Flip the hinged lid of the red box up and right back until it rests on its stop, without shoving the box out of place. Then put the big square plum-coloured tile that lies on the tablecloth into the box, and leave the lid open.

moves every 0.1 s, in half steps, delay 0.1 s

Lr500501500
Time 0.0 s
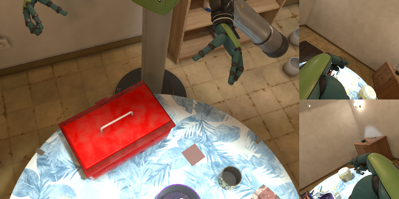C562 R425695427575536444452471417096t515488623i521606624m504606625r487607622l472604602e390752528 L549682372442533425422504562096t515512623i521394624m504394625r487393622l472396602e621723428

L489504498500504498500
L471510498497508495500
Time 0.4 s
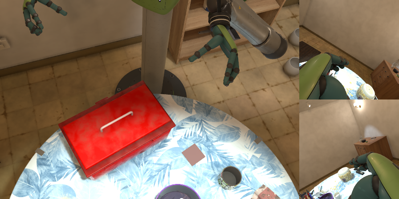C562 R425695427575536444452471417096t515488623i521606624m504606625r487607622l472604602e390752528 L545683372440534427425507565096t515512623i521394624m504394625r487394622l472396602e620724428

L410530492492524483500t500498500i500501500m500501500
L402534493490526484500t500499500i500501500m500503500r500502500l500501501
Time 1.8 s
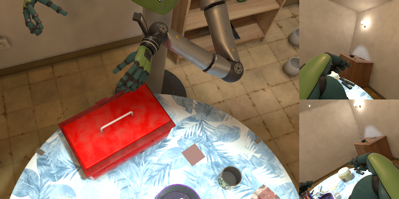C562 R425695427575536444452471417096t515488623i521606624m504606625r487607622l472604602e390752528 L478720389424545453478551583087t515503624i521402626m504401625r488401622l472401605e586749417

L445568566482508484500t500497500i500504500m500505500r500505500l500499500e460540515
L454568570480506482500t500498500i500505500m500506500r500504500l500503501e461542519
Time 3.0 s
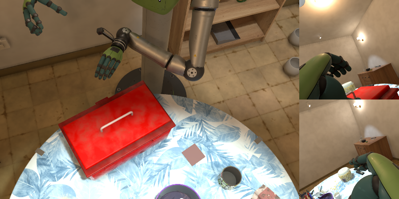C562 R425695427575536444452471417096t515488623i521606624m504606625r487607622l472604602e390752528 L456767420462548421502586551061t515490625i521414626m504414625r488413621l473413610e554775433

L488580494492482483500l499498499
L493574479496490491500
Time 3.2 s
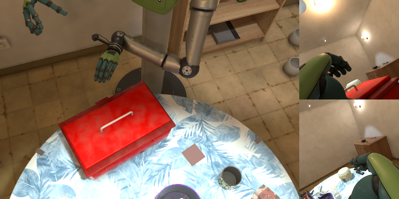C562 R425695427575536444452471417096t515488623i521606624m504606625r487607622l472604602e390752528 L455776421473548416505588548063t515492625i521414626m504414625r488413621l473410609e550779440

L498562472l500501500
L501546475
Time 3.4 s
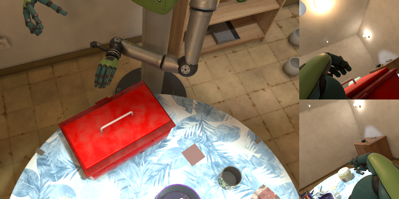C562 R425695427575536444452471417096t515488623i521606624m504606625r487607622l472604602e390752528 L455784418477547415506588547063t515492625i521414626m504414625r488413621l472411609e549781443

L502528483500500500500
L501510494
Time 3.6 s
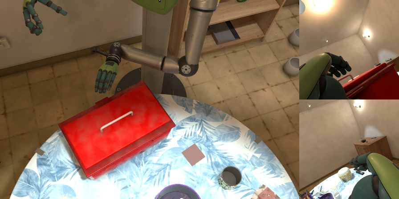C562 R425695427575536444452471417096t515488623i521606624m504606625r487607622l472604602e390752528 L455788415477547415505588547063t515492625i521414626m504414625r488413621l473411609e550781443

L500502498
hold
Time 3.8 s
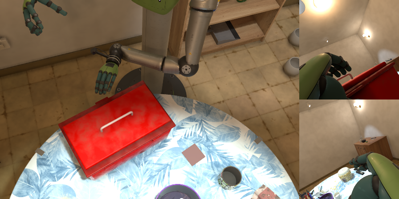C562 R425695427575536444452471417096t515488623i521606624m504606625r487607622l472604602e390752528 L455789415477547415506588547063t515492625i521414626m504414625r488413621l473411609e550781443

hold
L503502493496500501500
L506504480490500502500
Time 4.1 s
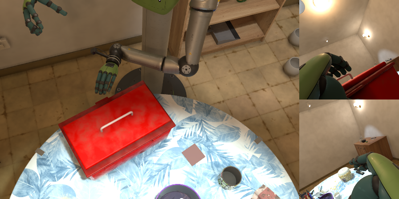C562 R425695427575536444452471417096t515488623i521606624m504606625r487607622l472604602e390752528 L455789415477547415505588547063t515492625i521414626m504414625r488413621l473411609e550781443

L511506469486500503500
L512506462484500504500
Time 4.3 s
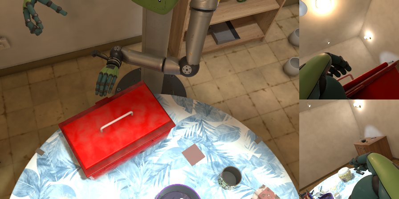C562 R425695427575536444452471417096t515488623i521606624m504606625r487607622l472604602e390752528 L456789412476543413505590543063t515492625i521414626m504414625r488413621l473411609e551781443

L512504460486500503500e508488480
L508502461491500504500
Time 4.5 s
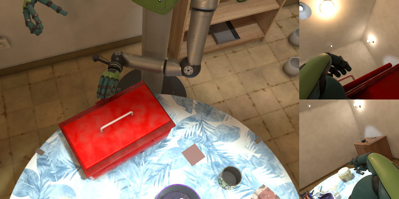C562 R425695427575536444452471417096t515488623i521606624m504606625r487607622l472604602e390752528 L457790408476537410503593538063t515492625i521414626m504414625r488413621l473411609e552780441

L506498464
L504490472
